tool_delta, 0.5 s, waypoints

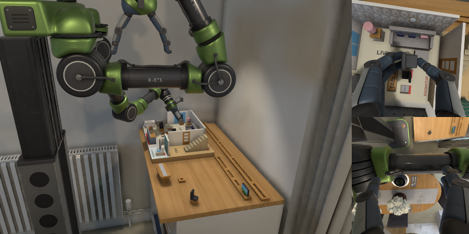R -94 96 742, 0 100 0, 97 0 22, 126, tips 0 -75 146, 12 74 147, -12 74 147. L 36 645 1554, 49 86 12, 25 0 -97, 24, tips 0 21 145, 12 -21 146, -12 -20 146. Base. Camera 1636, 0 37 93, 100 -1 0

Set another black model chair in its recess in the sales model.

R501500500 L429399532500500502485t500489497i500510497m500511497 B500500500
